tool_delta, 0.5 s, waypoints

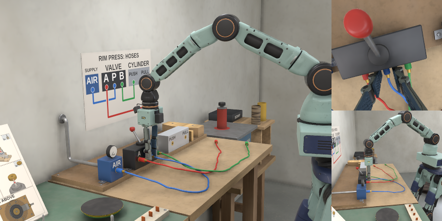R -68 444 1450, -1 100 1, 52 0 86, 28. Base. Camera 511, 0 19 98, 100 2 0

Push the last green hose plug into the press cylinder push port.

R497500485500500500506 B500500500
